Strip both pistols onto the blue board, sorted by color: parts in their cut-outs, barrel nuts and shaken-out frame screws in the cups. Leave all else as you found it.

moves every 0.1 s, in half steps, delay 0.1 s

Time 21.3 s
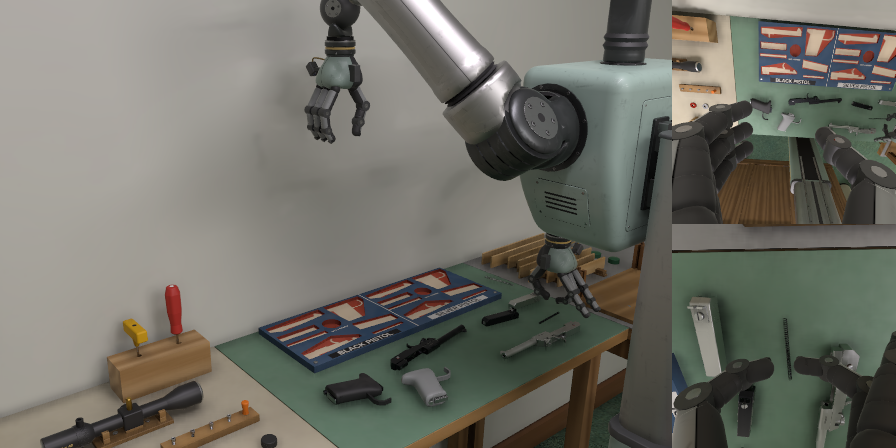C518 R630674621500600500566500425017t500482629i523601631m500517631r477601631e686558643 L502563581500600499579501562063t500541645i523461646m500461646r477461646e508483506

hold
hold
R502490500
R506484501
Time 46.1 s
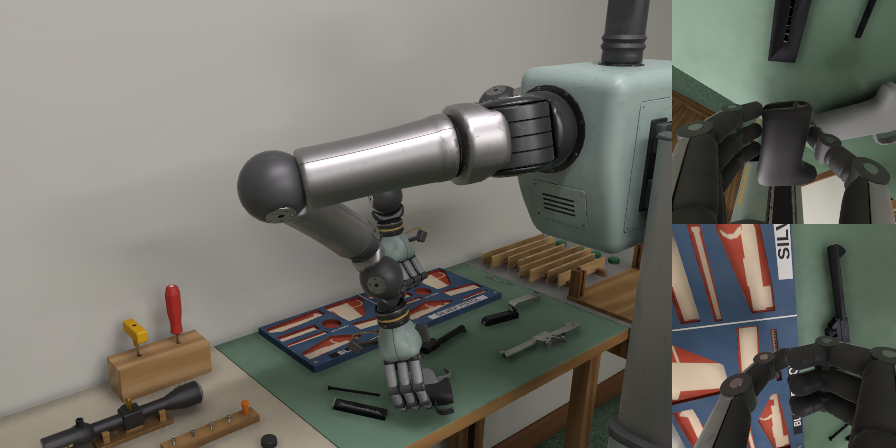C518 R538662605516599493561485422000t500500645i523511608m500511608r477511608e590557616 L537670515529595493523500597042t500531644i523471647m500470646r477470647e480560471

R588474568506500515500 L485462571489456509500e488482559
R601470578508500517500 L476466604484438512500
R599472574508500517500 L469474625482424514500
R574478552506500513500 L466482633484416514500
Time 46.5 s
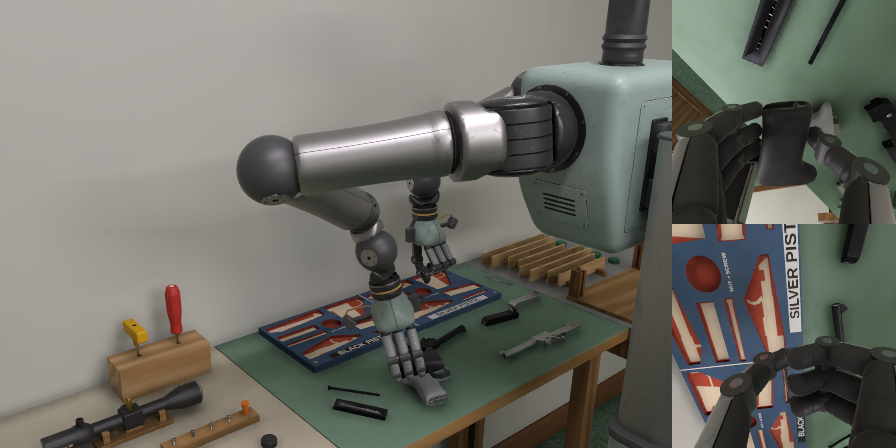C518 R556656620504600498562496421000t500500645i523511608m500511608r477511608e612551635 L532664533524597494487509599042t500531644i523471647m500470646r477470647e478557482

R545486528503500506500e551480525 L464488632486414514500
R519492511 L465494629486414512500
L462496632488412513500e522504610
L464500632490414513500e528504607
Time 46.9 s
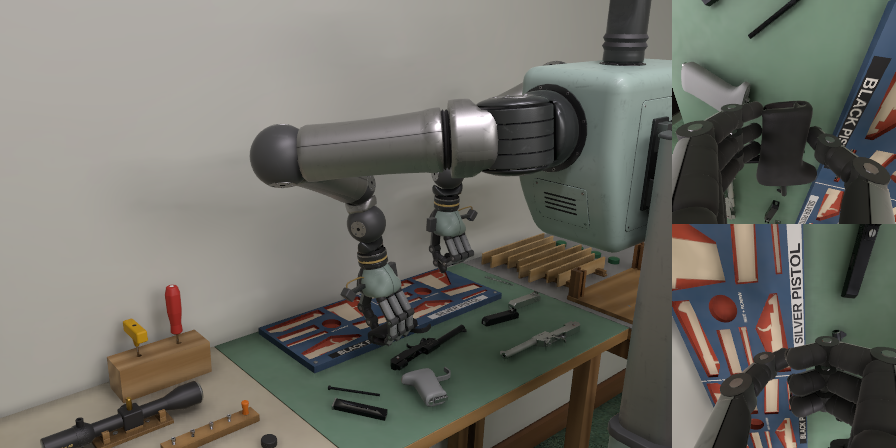C518 R564654626499600500562500421000t500500645i523511608m500511608r477511608e626546643 L524662562517598496429515569042t500531644i523471647m500470646r477470647e480558504

R502500498 L464500634492414513500
L468504633494414513500
L467508631496414512500
L465514631498412512500
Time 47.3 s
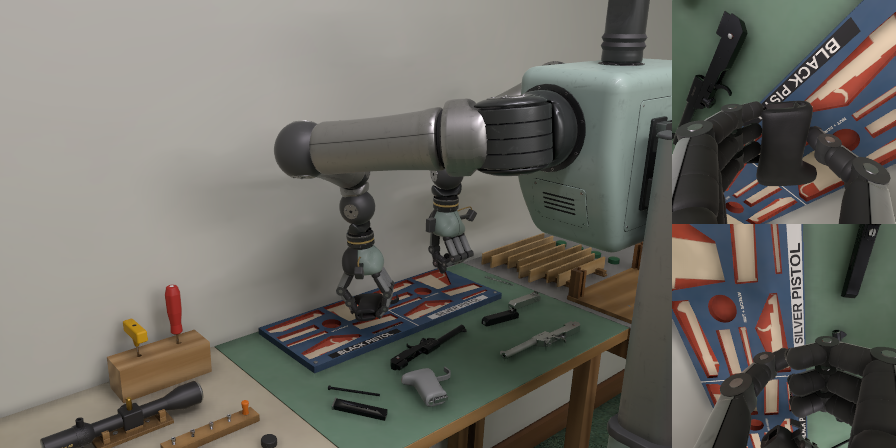C518 R564654626500600500562500421000t500500645i523511608m500511608r477511608e626546643 L516663592509600499401509511042t500531644i523471647m500470646r477470647e487560527

L466522623500416512500
L473532595503436508500
L481540568503454506500
L488532533503476504500
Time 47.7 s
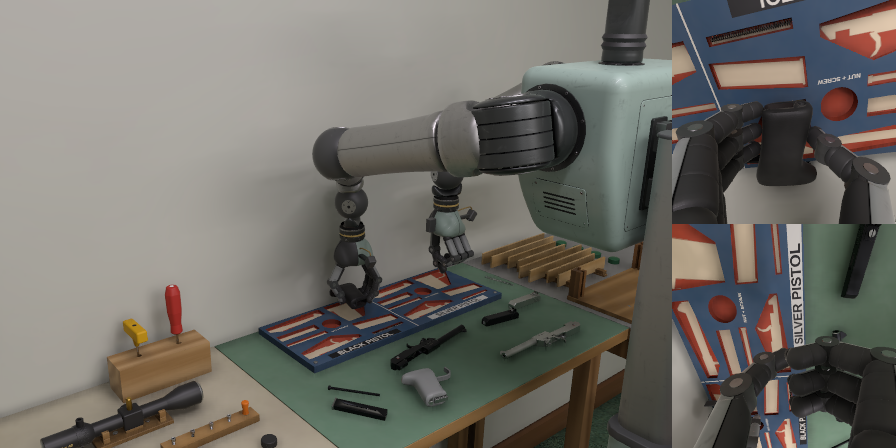C518 R564654626500600500562500421000t500500645i523511608m500511608r477511608e626546643 L510669616503600501410503457042t500531644i523471647m500470646r477470647e502566547

L495522507
L497512496
hold
hold
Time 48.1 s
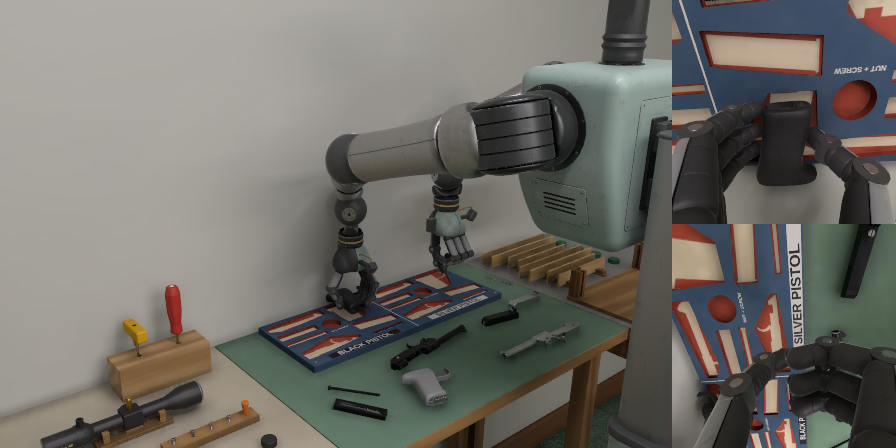C518 R564654626500600500562500421000t500500645i523511608m500511608r477511608e626546643 L509674619502600502413502451042t500531644i523471647m500470646r477470647e508570551

hold
hold
hold
L499496494
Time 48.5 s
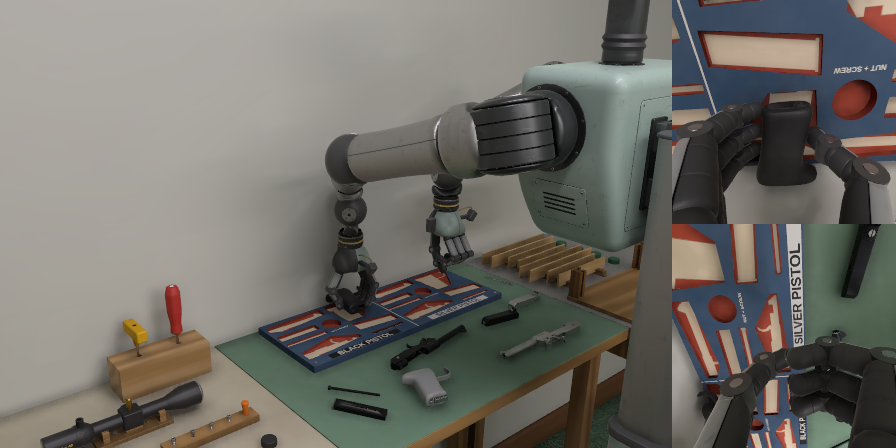C518 R564654626500600500562500421000t500500645i523511608m500511608r477511608e626546643 L509674619501600502413502451042t500531644i523471647m500470646r477470647e508570551

R499498496
hold
hold
hold
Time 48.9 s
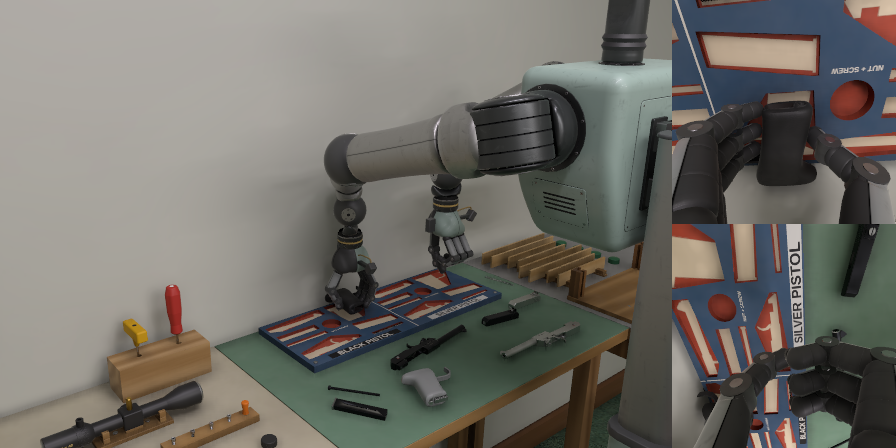C518 R564654626500600500562500421000t500500645i523511608m500511608r477511608e626546642 L508674619501600502413502451042t500531644i523471647m500470646r477470647e507570550

L503500496
L503500494
R502498498 L503500492
L501500490
L501502492
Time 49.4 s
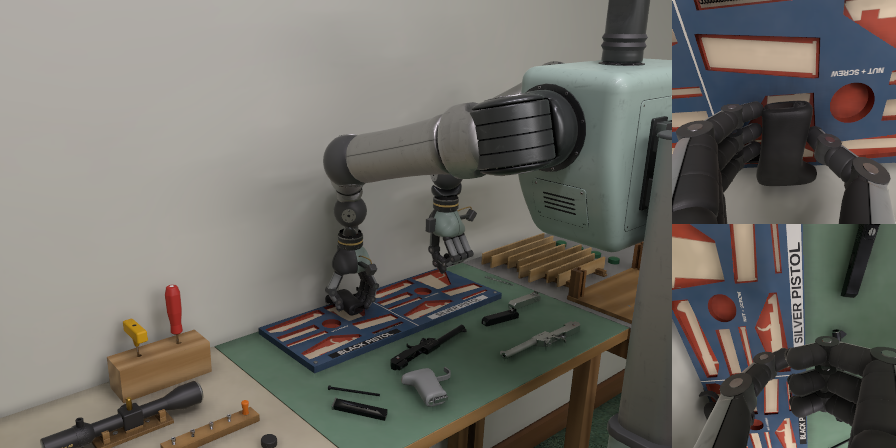C518 R564654626500600500562500421000t500500645i523511608m500511608r477511608e626546642 L509674618501600502413502451042t500531644i523471647m500470646r477470647e507570550

L501504496
L502506498
L502508498
L503508496
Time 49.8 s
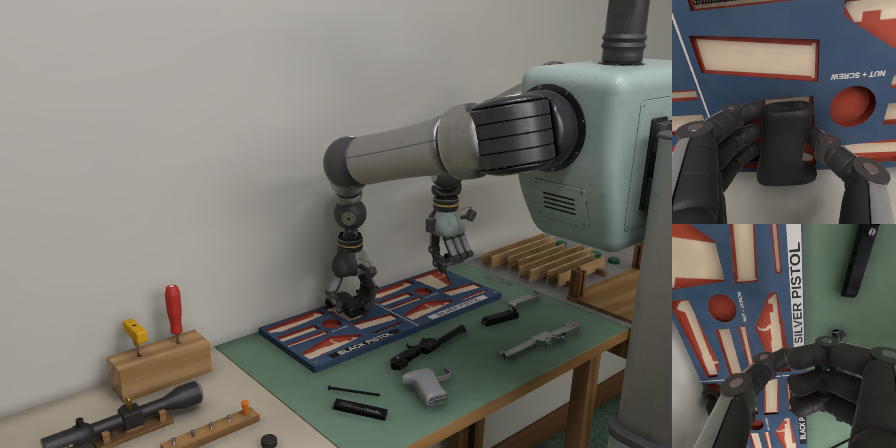C518 R564654626500600500562500421000t500500645i523511608m500511608r477511608e626546642 L508676618501600502413502451042t500531644i523471647m500470646r477470647e507571550

L503506496
L501504496
L501498496
hold
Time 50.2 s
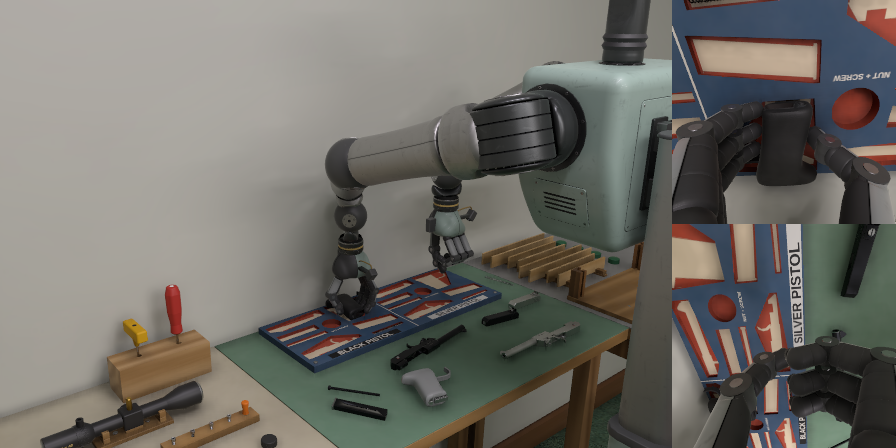C518 R564654626500600500562500421000t500500645i523511608m500511608r477511608e626546642 L509677618501600502413502451042t500531644i523471647m500470646r477470647e508572550

hold
hold
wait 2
L500496498t500481495i500511497m500511498r500513497
L500496498500498500500t500494499i500503499m500503499r500504499
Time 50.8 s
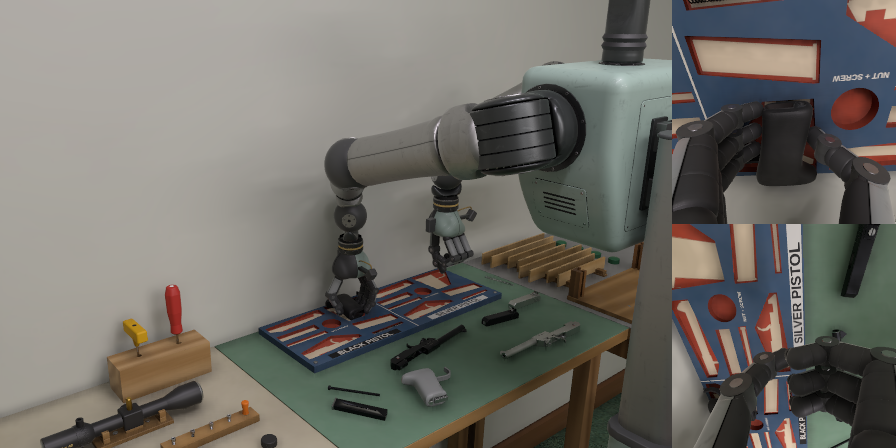C518 R564654626500600500562500421000t500500645i523511608m500511608r477511608e626546642 L509677618501600502413502451042t500531644i523471647m500470646r477470647e508572550

L502494498t500501500i500499500m500499500r500499500
L502494498
L500492498i500499500m500499500r500499500
L503490496t500500499i500499500m500499500r500499500
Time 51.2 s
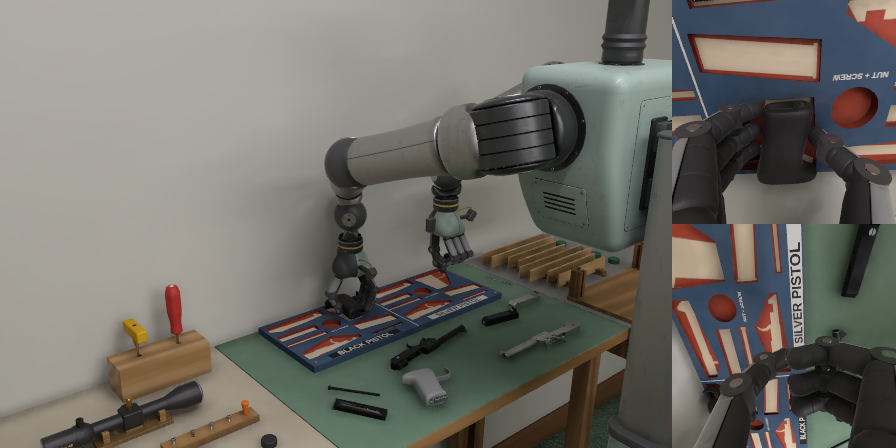C518 R564654626500600500562500421000t500500645i523511608m500511608r477511608e626546642 L508676618501600502413502450047t500533645i523470647m500469646r477468647e508572550

L503484496t500502500i500496500m500497500r500497500
L503474496t500505500i500494500m500495500r500495500
L502462498i500495500m500496500r500497500
L502456498t500503500i500497500
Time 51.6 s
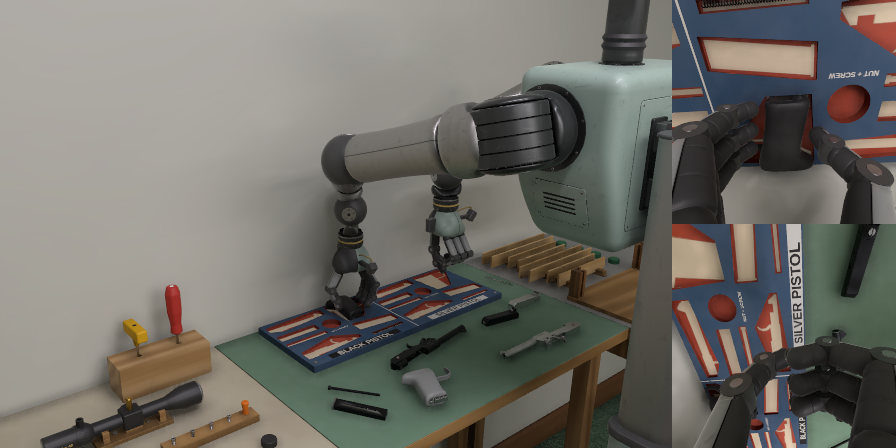C518 R564654626500600500562500421000t500500645i523511608m500511608r477511608e626546642 L508672618501600502413502451052t500535645i523466647m500466646r477465647e506570549

L501464496
L501476496
L502490498
hold
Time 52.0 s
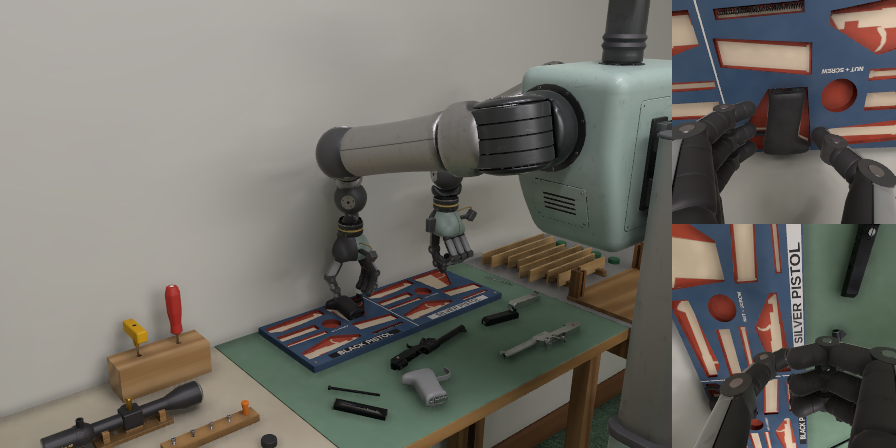C518 R564654626500600500562500421000t500500645i523511608m500511608r477511608e626546642 L508666618501600502413502451055t500537645i523464647m500464646r477464647e504566548

hold
L503498496
hold
R501498496500502500500 L503498494500502500500t500499500i500502500m500502500r500502500
R499502490497510504500 L511496481500510500500t500495500i500505500m500505500r500505500
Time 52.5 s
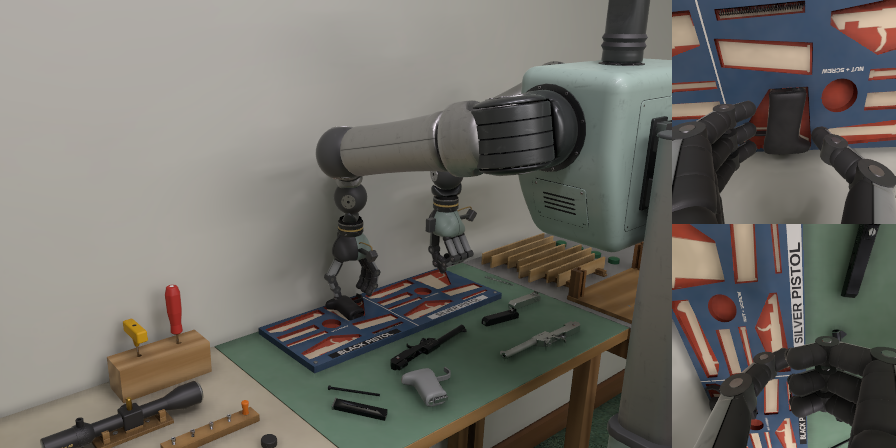C518 R564654626500600500562500421000t500500645i523511608m500511608r477511608e626546642 L508666618501600502413502451055t500537645i523464647m500464646r477464647e504566548

R495508477493522507500 L521494462500520502500
R489516458485542510500 L537488432500538502500i500505500m500504500r500504500
R484522441476560513500 L553484404498556502500t500493499m500503499r500504499
R483526431470572512500 L564486385498568502500t500498500m500502500r500502500e454484439
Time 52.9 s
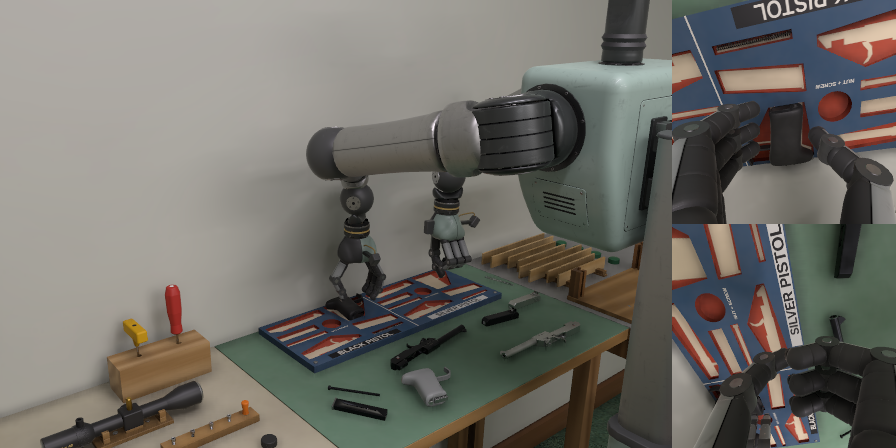C518 R562656621495600494547497412000t500500645i523511608m500511608r477511608e629550643 L513665610501600502406501466047t500534645i523469647m500468647r477468647e498565542

R480530425462580511500 L571490376498574502500t500494499i500503499m500503499r500504499e459482442
R478532422459580509500 L571504376498574500500t500501500i500501500m500500501r500500501
R480532425455576504500 L569518378496574499500i500499500r500499500
R479532427452574500500e536574487 L560534393496564499500t500502501
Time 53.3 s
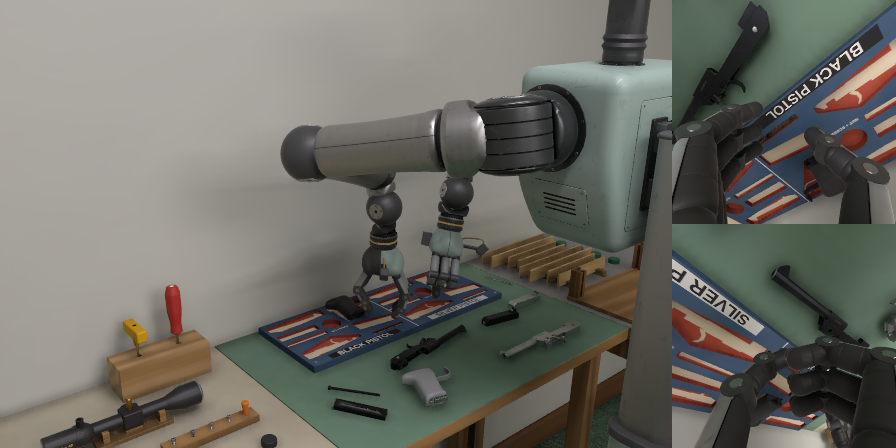C518 R557662605478594475493473404000t500500645i523511608m500511608r477511608e637565644 L527663585500600501402500518041t500529644i523471646m500471646r477472646e489563529

R479530429452568498500e533572482 L547544417498550500500i500499500
R485524446462550497500e524556483 L527540451500530500500
R493516465474532497500 L511528477
R496506483488516498500 L503514496
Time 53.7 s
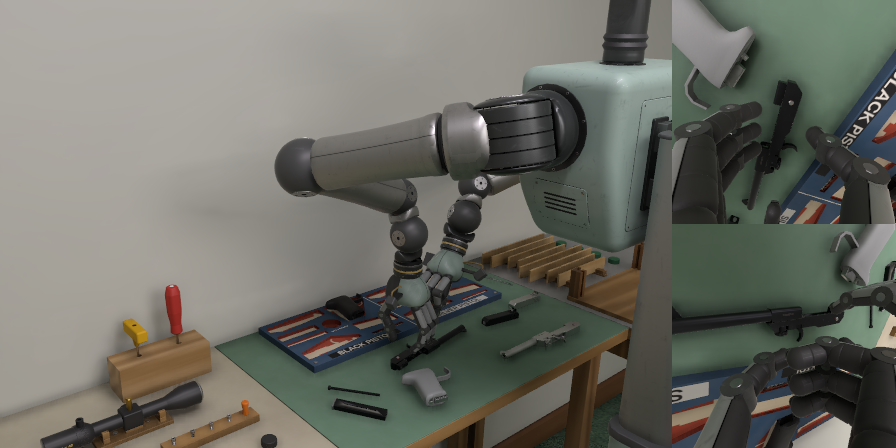C518 R552668590464584459450446432000t500500645i523511608m500511608r477511608e644580641 L537671566500600500416500554044t500531645i523470646m500470647r477470646e487567523

hold
hold
hold
R502498498500500500500 L502498498
hold
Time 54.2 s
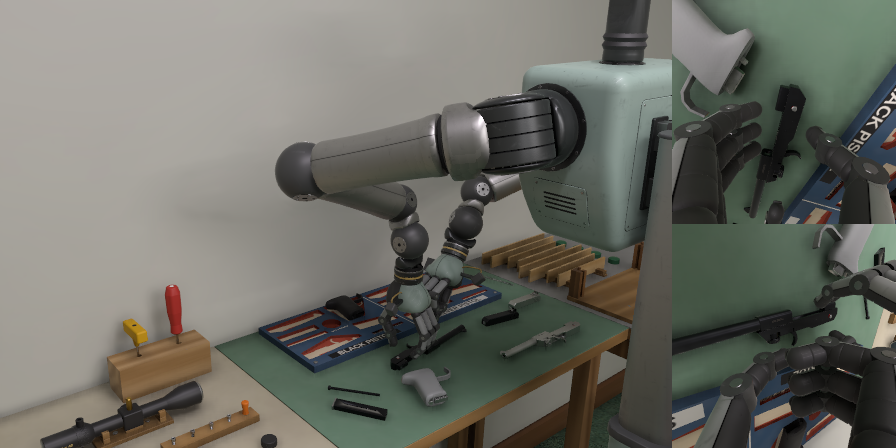C518 R551669588462582457445443439000t500500645i523511608m500511608r477511608e645582640 L537673566500600500416500554044t500531645i523470646m500470647r477470646e487569523

L502498500
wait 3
L502500498
L500502498
L500506498
L498506500
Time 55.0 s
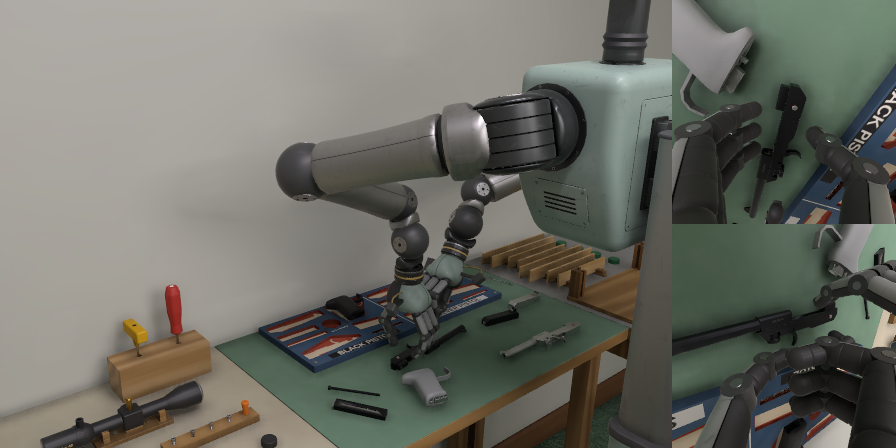C518 R551669588462582457445443439000t500500645i523511608m500511608r477511608e645582640 L537673566500600500416500554044t500531645i523470646m500470647r477470646e488569523

L498506500500502500500
L500508498
L502510498
L502508498
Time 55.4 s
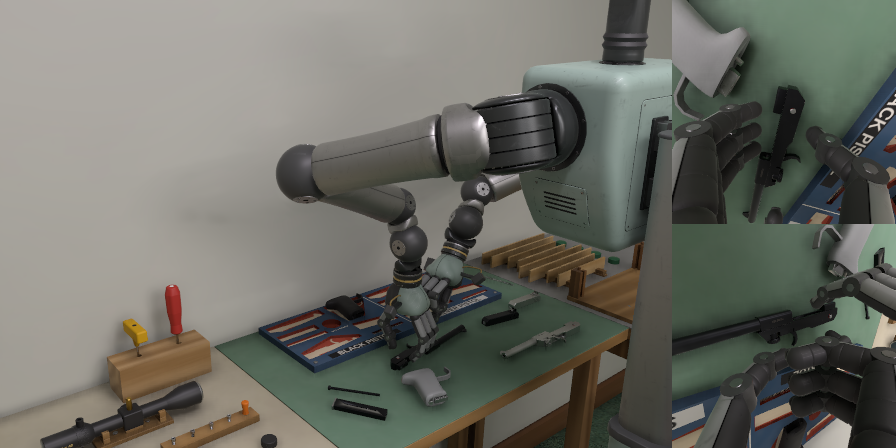C518 R551669588462582457445443439000t500500645i523511608m500511608r477511608e645582640 L537675566500600500416500555044t500531645i523470646m500470647r477470646e488570523

L500508498
L500510498
L502510498
L502510498
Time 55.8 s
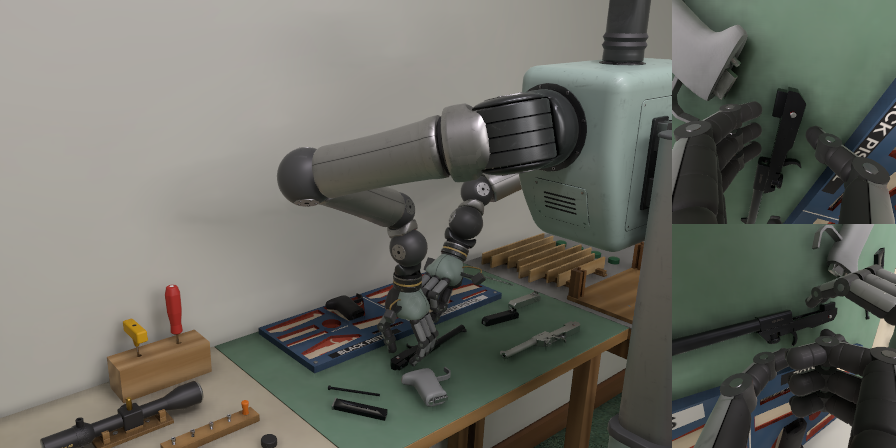C518 R551669588462582457445443439000t500500645i523511608m500511608r477511608e645582640 L537678566500600500416500555044t500531645i523470646m500470647r477470646e488571523

L500510498
L500508498
L502508498
L502510498
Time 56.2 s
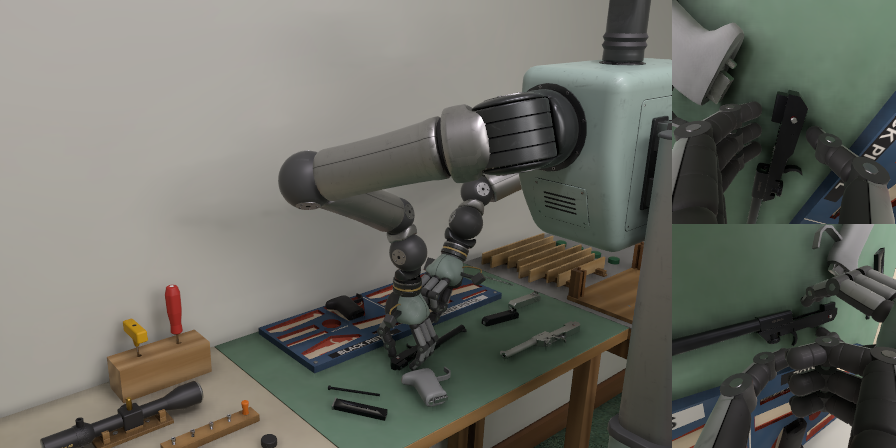C518 R551669588462582457445443439000t500500645i523511608m500511608r477511608e645582640 L537680566500600500416500555044t500531645i523470646m500470647r477470646e489572523

L502498498
hold
hold
hold
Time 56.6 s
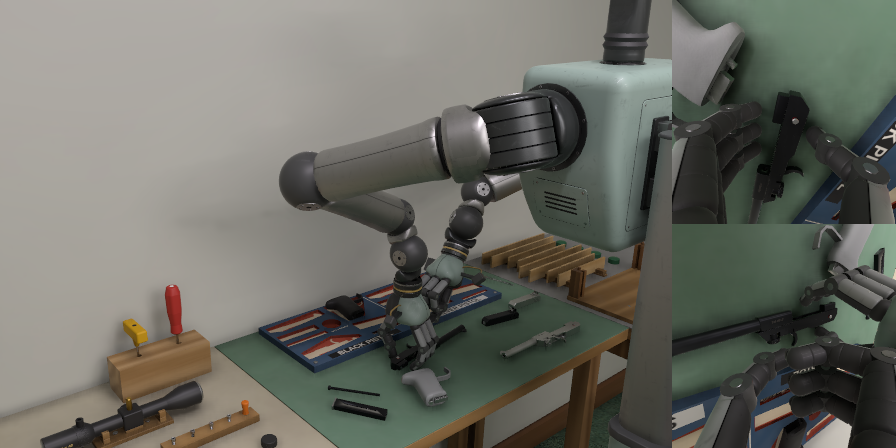C518 R551669588462582457445443439000t500500645i523511608m500511608r477511608e645582640 L537680566500600500416500555044t500531645i523470646m500470647r477470646e489573523

hold
hold
R501502496 L500496498t500499500m500501500
R497506494 L500494500t500496500i500504500m500505500r500504500
R493512489 Lt500492500i500507500m500508500r500507500
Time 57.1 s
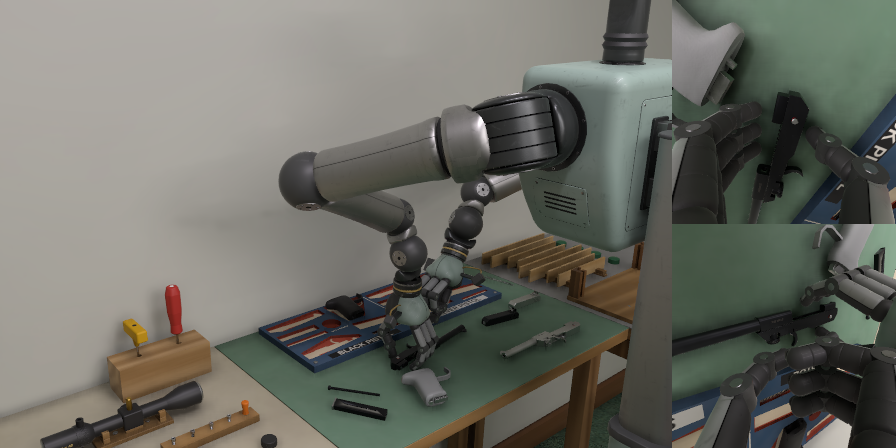C518 R551670587462582457445443439000t500500645i523511608m500511608r477511608e645582640 L537680566500600500416500555043t500531645i523470646m500470647r477470646e489573523

R492516485 L502498498t500489500i500510500m500511500r500511500
R494514487 Lt500488500i500511500m500512500r500512500
R497508492 Lt500488500i500511500m500512500r500512500
R499502496 Lt500501500i500506500m500506500r500505500
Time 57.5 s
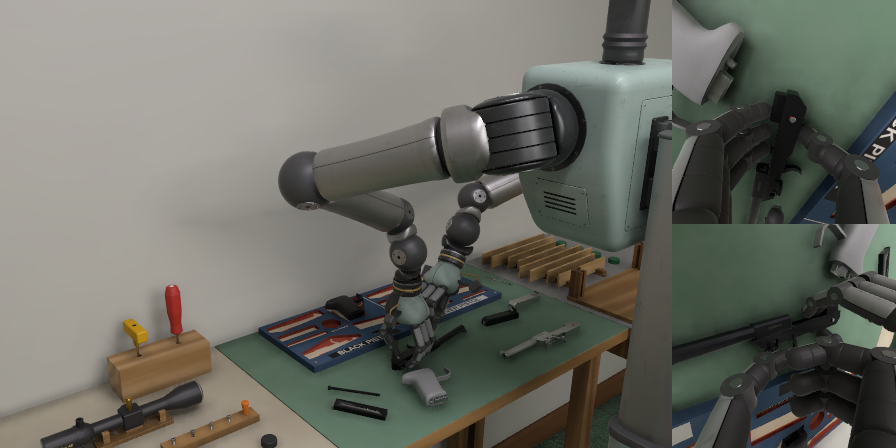C518 R549673585462582457445443439000t500500645i523511608m500511608r477511608e643585638 L537680566500600500416500555023t500522645i523479647m500481647r477481647e489572523

R500500498 Lt500502499i500499499m500505499r500505500
Lt500487495i500506498m500504498r500504498
Lt500475490i500511496m500509496r500509496
Lt500468484i500516494m500513494r500513494
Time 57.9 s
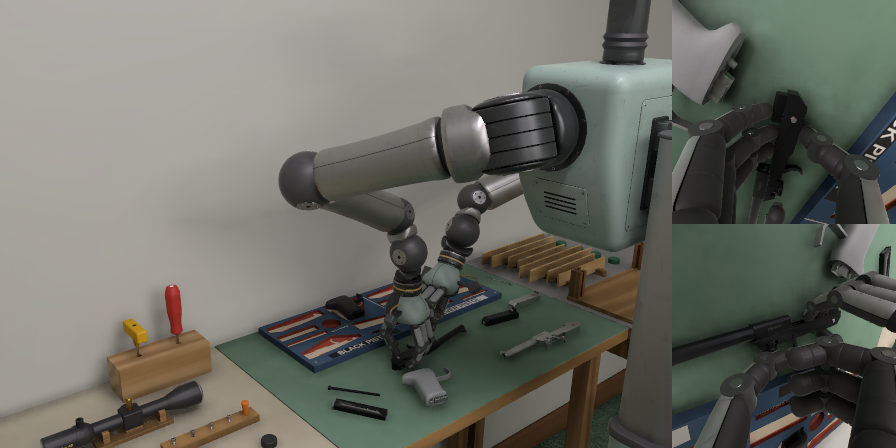C518 R549673585462582457445443439000t500500645i523511608m500511608r477511608e642585638 L537680566500600500416500555017t500522645i523480647m500487646r477484647e489572523

Lt500470485
Lt500472486i500517494m500514494
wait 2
R500500498
R499502496500498500500
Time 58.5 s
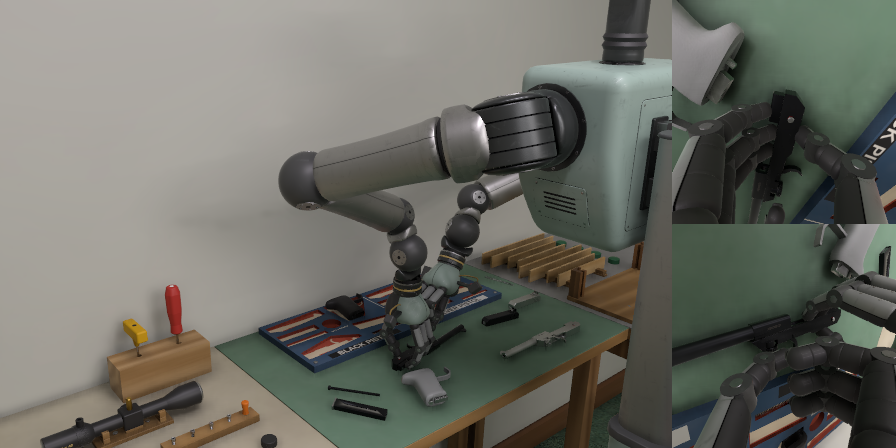C518 R549673585462582457445443439000t500500645i523511608m500511608r477511608e642585638 L537680566500600500416500555014t500519644i523480647m500487646r477484646e489573523

R497502494
R495502493500498500500
R495504493500496500500
R497504494500496500500
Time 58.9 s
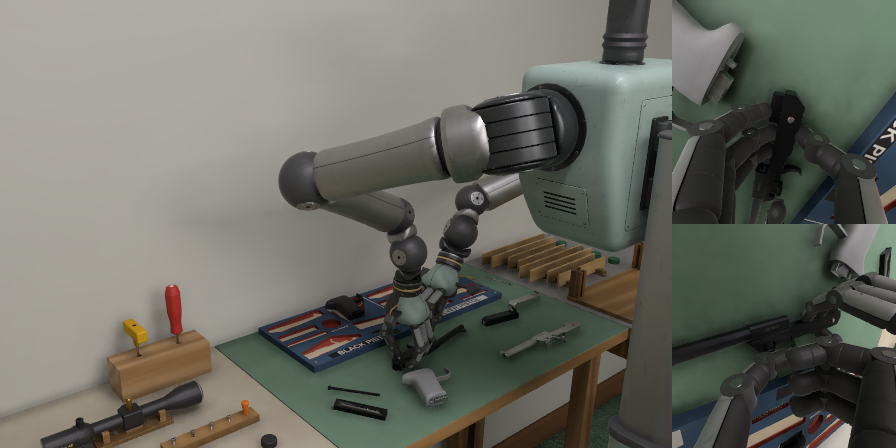C518 R548674584462582457446443438000t500500645i523511608m500511608r477511608e641586637 L537680566500600500416500555014t500519644i523480647m500487646r477484646e489573523

R497504496
R501506496
R503508496
R502510498
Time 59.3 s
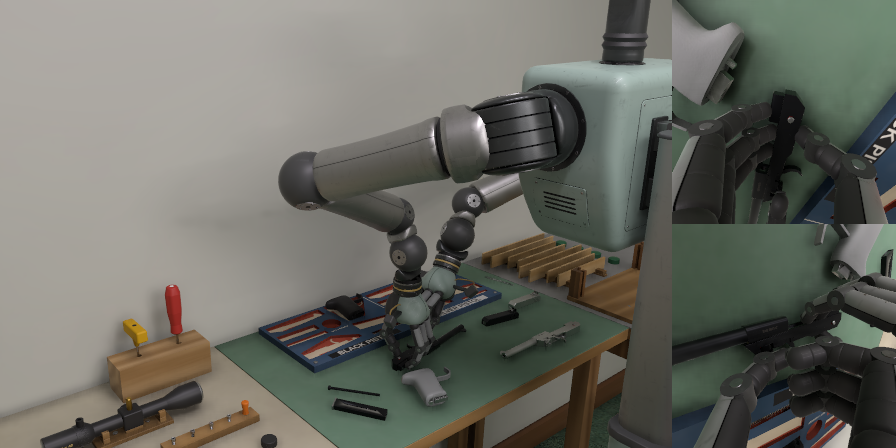C518 R547675583463582456447443437000t500500645i523511608m500511608r477511608e639586637 L537680566500600500416500555014t500519644i523480647m500487646r477484646e489573523

R502510500
R502498498t500500501
hold
hold
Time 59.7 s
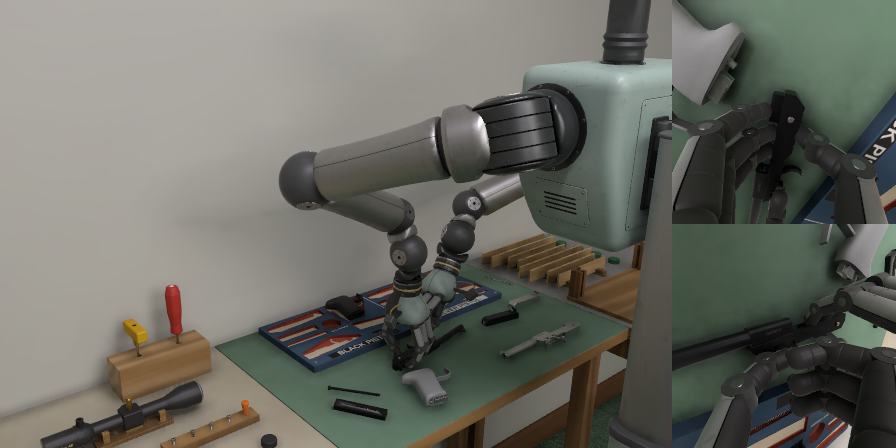C518 R547677583463582456447443437000t500501644i523511608m500511608r477511608e639587636 L537680566500600500416500555014t500519644i523480647m500487646r477484646e489573523

hold
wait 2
R504498503 L502498500
R510492513 L509498507
R514488520500498502500 L515498512
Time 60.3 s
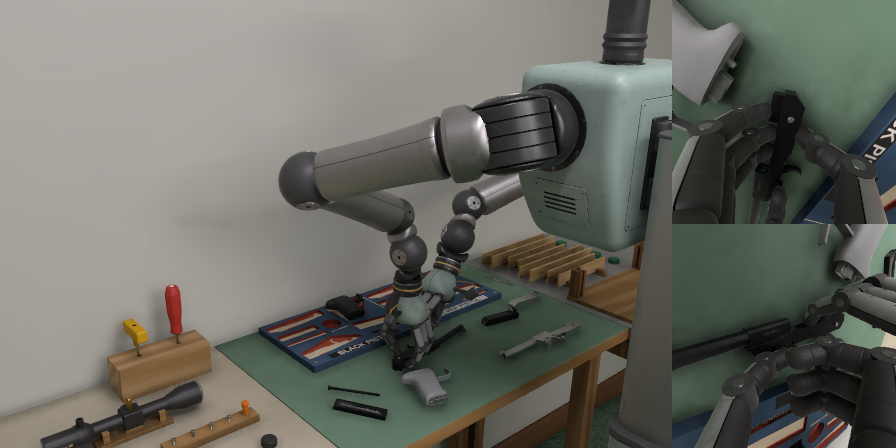C518 R547676583463582456447443437000t500500645i523511608m500511608r477511608e639587636 L537680566500600500416500555014t500519644i523480647m500487646r477484646e489573523

R498490498 L506498503
R481496473500500500500 L493498489
R481506473 L490498487
R492516487 L495498491
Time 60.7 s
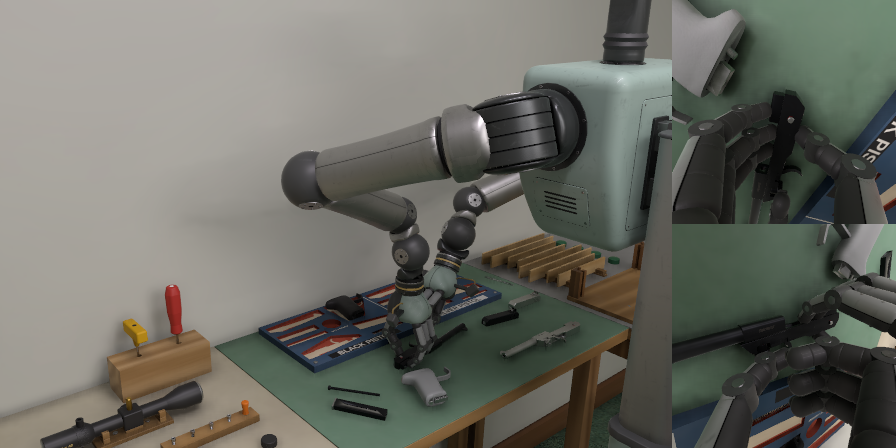C518 R547675584463582456448442437000t500500645i523511608m500511608r477511608e639586637 L537680567500600500416500555014t500519644i523480647m500487646r477484646e489573524

R500520498 Lt500473487r500515494
R506518501
R511518506 L505498505
R517516512 L509498509
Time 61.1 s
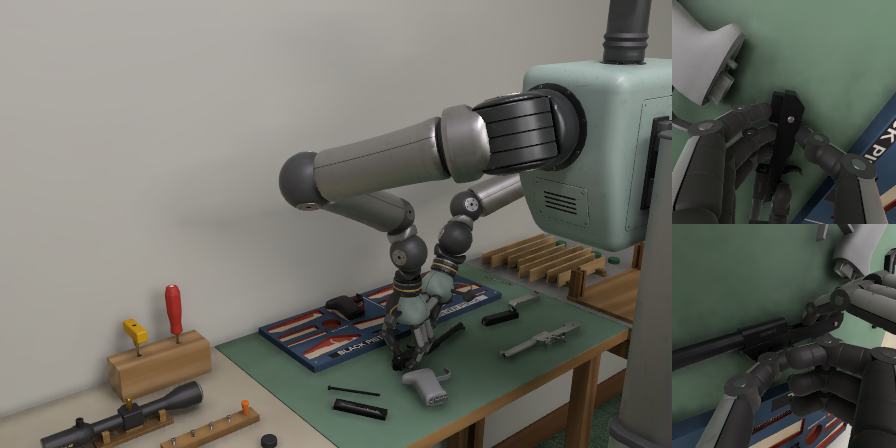C518 R546677582463582456448443437000t500504643i523511608m500511608r477511608e638588635 L537680566500600500416500555014t500519645i523480647m500487646r477484646e489573523

R520512519 L511498511
R521510521t500492504 L512498514
R516510514t500491504 L511498509
R509508505t500489505
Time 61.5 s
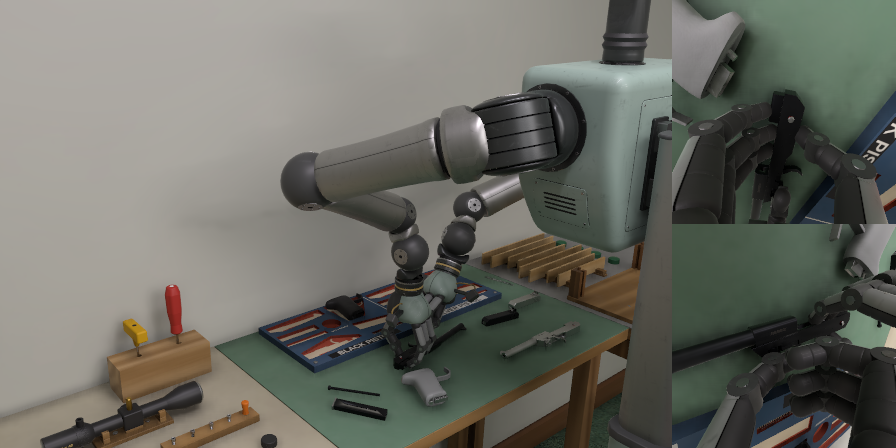C518 R549678586463582456448443437000t500508641i523511608m500511608r477511608e641587636 L538680568500600500416500555014t500519645i523480647m500487646r477484646e490573525

Rt500488506
Rt500487506
R506506501t500485507 L504498503
R515506512t500484507 L509498509
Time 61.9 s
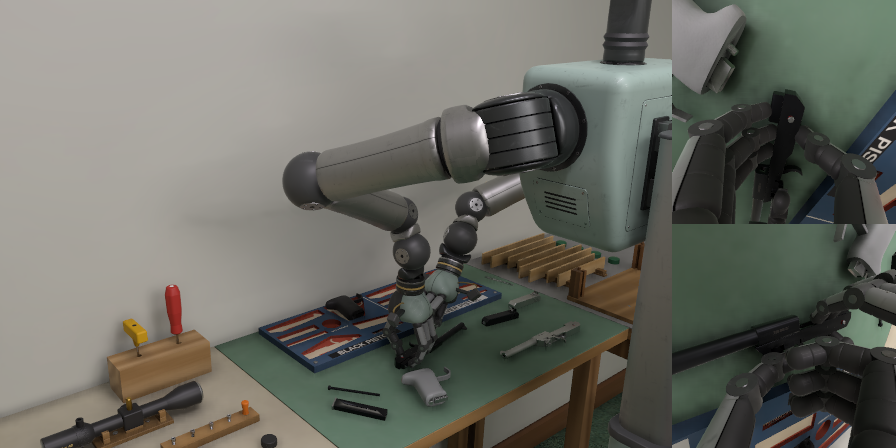C518 R549678586463582456448442437000t500508641i523511608m500511608r477511608e641587637 L538680568500600500416500555014t500519645i523480647m500487646r477484646e490573525

R523504523t500483508 L512498514
R522494519t500482508 L511498509
R513484510t500481508
R506486503t500483507
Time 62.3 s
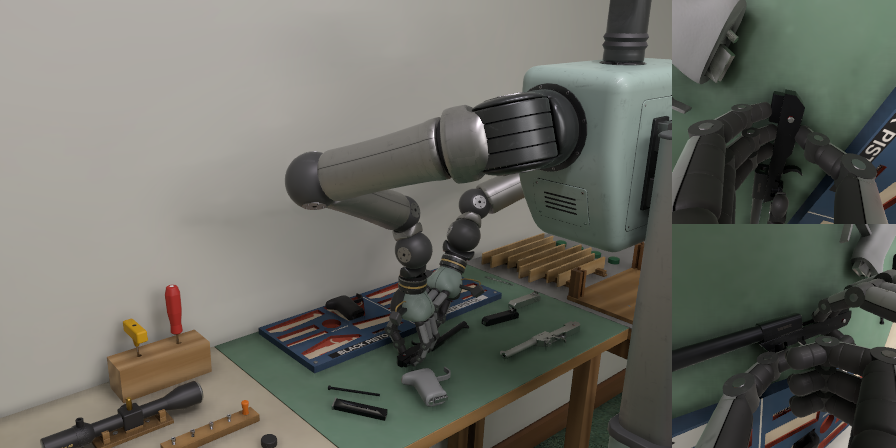C518 R552677590463582456448442437000t500502644i523511608m500511608r477511608e645586638 L540680570500600500416500555014t500519645i523480647m500487646r477484646e491574527

R501488496
R492492485t500491503e484494500 L495498491
R483496474t500492502 L490498487
R473500462t500495501 L485498480
